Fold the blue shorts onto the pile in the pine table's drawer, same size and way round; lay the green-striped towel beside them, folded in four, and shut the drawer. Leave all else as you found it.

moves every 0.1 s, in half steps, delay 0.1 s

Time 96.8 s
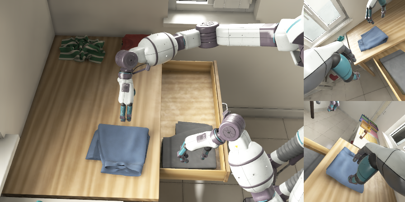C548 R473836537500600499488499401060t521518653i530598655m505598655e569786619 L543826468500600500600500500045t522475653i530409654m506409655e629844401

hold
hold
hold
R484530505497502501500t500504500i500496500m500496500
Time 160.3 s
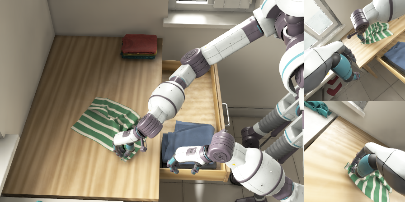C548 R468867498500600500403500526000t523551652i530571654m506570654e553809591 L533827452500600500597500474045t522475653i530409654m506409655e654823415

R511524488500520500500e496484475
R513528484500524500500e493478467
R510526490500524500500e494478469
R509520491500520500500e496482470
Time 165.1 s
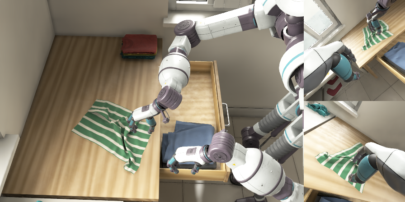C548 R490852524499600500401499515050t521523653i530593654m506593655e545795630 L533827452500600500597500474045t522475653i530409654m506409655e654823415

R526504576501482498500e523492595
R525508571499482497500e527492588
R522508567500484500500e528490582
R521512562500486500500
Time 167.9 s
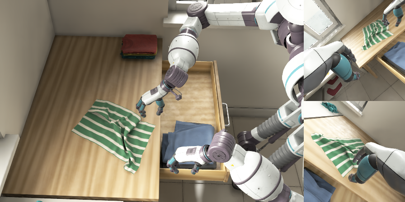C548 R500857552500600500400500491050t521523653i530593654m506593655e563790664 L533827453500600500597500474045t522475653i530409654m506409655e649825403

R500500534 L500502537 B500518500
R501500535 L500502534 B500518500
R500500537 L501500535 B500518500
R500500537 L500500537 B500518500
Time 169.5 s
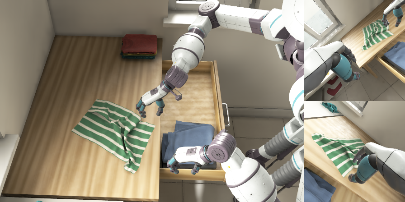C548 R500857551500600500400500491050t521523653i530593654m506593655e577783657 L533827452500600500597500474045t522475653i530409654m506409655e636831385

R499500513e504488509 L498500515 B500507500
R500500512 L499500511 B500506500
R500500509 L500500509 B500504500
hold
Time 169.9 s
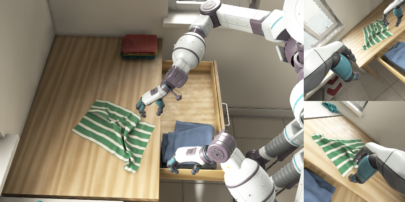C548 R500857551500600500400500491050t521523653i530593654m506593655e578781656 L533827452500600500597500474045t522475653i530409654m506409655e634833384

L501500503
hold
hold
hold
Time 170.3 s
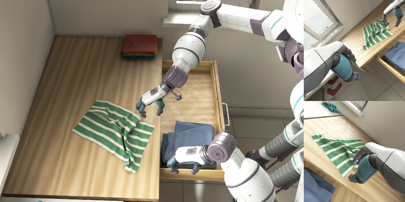C548 R500857551500600500400500491050t521523653i530593654m506593655e579781656 L533827453500600500597500474045t522475653i530409654m506409655e633833384

hold
R499502497500498500500t500503499i500498500m500497499 L482506508502504501500t500499500i500501500m500502500
R499504497500494500500t500505499i500496500m500495499 L464512516503508504500
R497506496500492500500t500504500i500496500 L445518525502512505500i500501500
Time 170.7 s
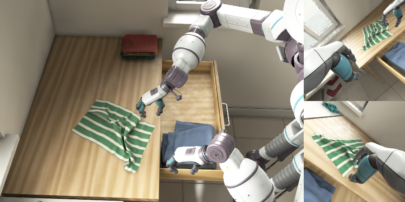C548 R500857551500600500400500490047t522524653i530592654m506592654e579781656 L531827453499600501596501472044t522474653i530410654m506410655e633833384

R496506495500490500500t500503500i500498500m500499500 L436520529503514506500
R497506494500490500500t501512498i500493499m500497499 L427524533505516507500
R498506495500488500500t500501500i500499500m500499500 L421528536505518507500
R498506492500486500500t500504500i500496500m500498500 L417532539504518509500
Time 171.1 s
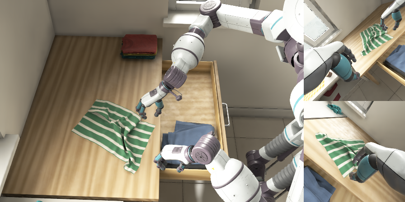C548 R499858550500600500401500484034t522533652i530586654m506588654e578781656 L518832460496600503593505463043t522474653i530411654m506411655e625835388

R497508494500486500500t499494501i500502501m500501501 L415536542506520510500
R498510492498486499500 L414542544506520510500
R497510494500488500500 L414546544506520510500e457516545
R497508494500486500500i500501500 L417548548506520510500e458516548
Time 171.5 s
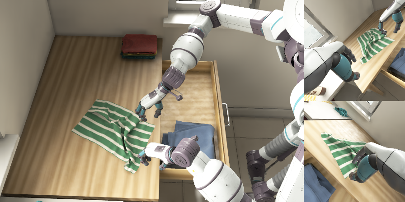C548 R499860548500600500403500474039t521528653i530587655m506588654e578781656 L500839468491599507586511451043t522474653i530411654m506411655e615837395

R498508492500486500500 L421552548506520510500
R497506494500488500500 L426552544505520512500
R498508492500488500500 L433554543506518510500
R497508494498488499500 L442554539506516510500
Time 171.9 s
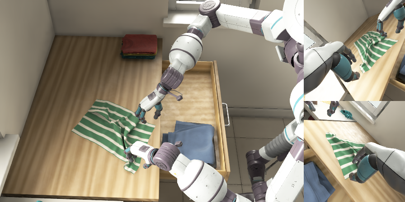C548 R498861547500600501406500465040t521527653i530588655m506588655e578780655 L485849478487598512577518439043t522474653i530411654m506411655e606839404

R497506494498490499500 L450552536505516507500
R497504496500492500500 L462548532503514506500
R500504496500492500500 L469538527503510506500
L482522515
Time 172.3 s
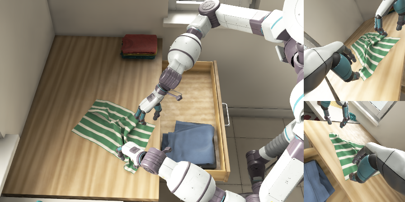C548 R497863546500600500409500459040t521527653i530588655m506588655e577780655 L475859485484597516570523432043t522474653i530411654m506411655e600839410

L494510506501502503500
hold
hold
hold
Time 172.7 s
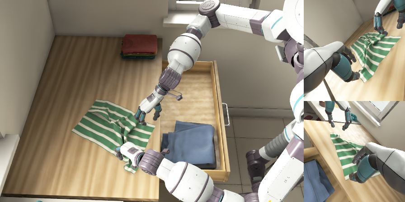C548 R498863546500600500409500458040t521527653i530588655m506588655e577780655 L473861486483597517568524431043t522474653i530411654m506411655e599840412

R497516501e497500496 L498514504
R496530500e495506493 L495528509
R494538499 L494536511
R496534500 L493534508
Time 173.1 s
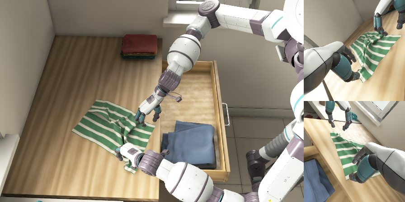C548 R497867545500600500409500457040t521527653i530588655m506588655e576780654 L473865487483597517568524431043t522474653i530411654m506411655e599840413

R496528503 L493528505
R499526502 L497526505
R499524502 L498522504
R497522501 L499520502
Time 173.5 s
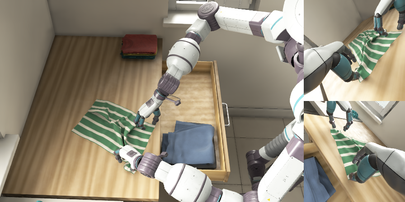C548 R496873546501600500409501458040t521527653i530588655m506588655e576783653 L472871489483597517568524431043t522474653i530411654m506411655e600841415

R498518499 L497516501
R501514498 L500514500
R501508498 L500508500
R500506500
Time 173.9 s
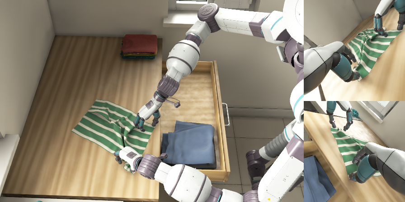C548 R496875546500600500409500458040t521528653i530588655m506588655e576785652 L472873489483597517568524431042t522473653i530411654m506411655e600842416

R500506500501500498500
Lt500501500
Rt501500501
hold
Ri501501500
L500504500t500502501
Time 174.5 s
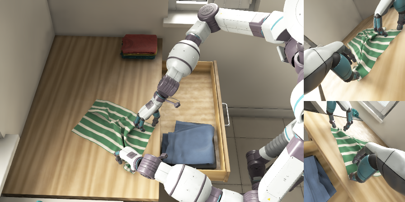C548 R496875546501600500409501458040t521528653i530588655m506588655e576785652 L472873489483597517569524431041t521472653i530411654m506411655e600842416

L503504499
L509504496
Rt502500500 L516504493
L524504490
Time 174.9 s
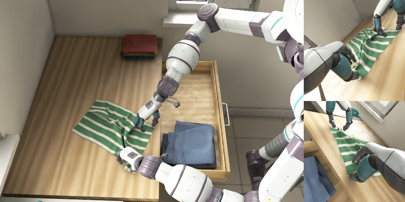C548 R496875546501600501409501458040t521528654i530588655m506588654e576785652 L473873488483597517568524431040t521471653i530411654m506411655e601842416

Rt502499500i499500500 L526502489t500504500
L530504487t501505500
L531504485
L534504484
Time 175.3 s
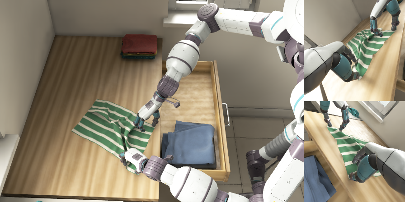C548 R496875546501600500410501457040t521528653i530588655m506588654e576785652 L478873486483597517568524431041t521472653i530411654m506411655e605843412

Rt501500500 L535504487
L535504487t500504501
L532504488e530506487
L530504487e529504489
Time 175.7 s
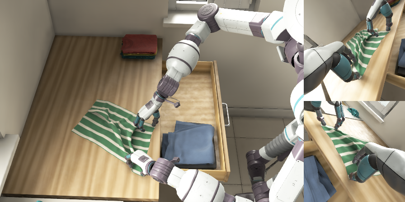C548 R496875546501600500410501457040t521528653i530588655m506588654e576785652 L485873483482597517568524431042t522473653i530411654m506411655e611843408

L526504489
L522504489
L516504493
Ri501500500
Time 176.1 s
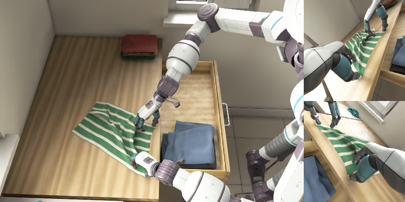C548 R496875546501600500410501457040t521528653i529588655m506588654e576785652 L490873482482597517569525431042t522473653i530411654m506411655e616844406

Lt500505500
hold
hold
Rm499501500 L499506502492508493500
L499508506486516488500t499505501
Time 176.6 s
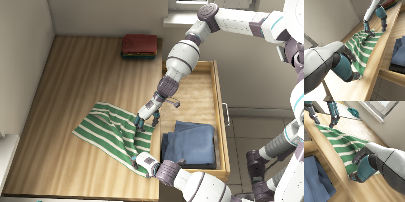C548 R496875546501600500410501457040t521528653i530588655m506588654e576785651 L490873481483597517568524431042t522473653i530411654m506411655e617844406

Ri499501500m499500500 L498510508481522485500
Rt501499499 L499510506481522485500
Rm501500500 L502512505481522485500
L502512505481520485500
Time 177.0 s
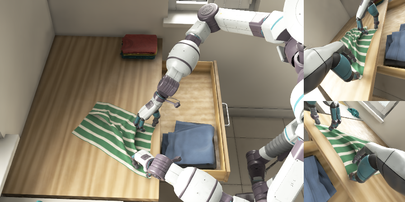C548 R496875545501600500410501457041t522527653i530588654m505589654e576785651 L491874483494600506559508420042t522473653i530411654m506411655e607839405

L501510503488514489500t498506501
Rt499505500i500497500m500498500 L500506500
Rt500511499i500493499m500496499
Rt500517497i500489498m500494499 Lt499500500i500501500m500502500
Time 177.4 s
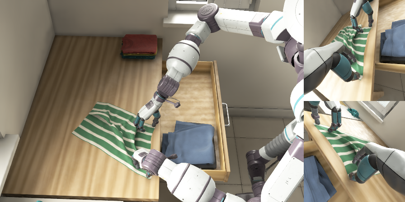C548 R496875545500600500410500457038t522530652i530587654m506588654e576785652 L491875483500600499553499415043t521474654i530411654m506411654e600836406

Rt502523494i500483496m500491498 Lt500496499m500501500
Rt501514496i500488497 Lt501488498i500506499m500504499
Rt500502500i500496500m500496500 Lt501481496i500511498m500506498
Rt499494503i500502502 Li500511498
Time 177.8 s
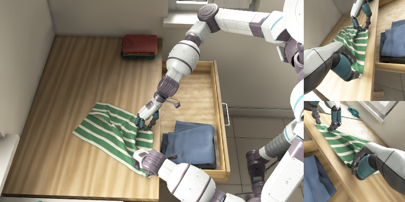C548 R496876546501600500409501458004t523551648i530572651m506578652e576786652 L491875483500600500553499415032t522466652i530414654m506414654e600836406

Rt499493503i500503502m500500501 Lt501484496i500512498m500507499
Rt499491503i500506501m500503501 Lt500493498i500507499m500504500
Rt499489503i500509502m500505502 Lt500500501i500502500
Rt499489502i500509502m500505501 Lt498518505i500491503m500495502
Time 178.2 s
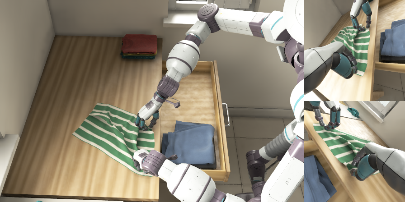C548 R496876546501600500409501458016t522542651i530576653m506579653e576785652 L491875483501600500553499415005t523449648i530426652m506421653e600836406

Rt499491502i500508502m500505501 Lt498519504i500489502m500493502
Rt500493501 Li500490502
Rt500495501i500506501 Lt500509501i500494501m500496501
Rt500496500
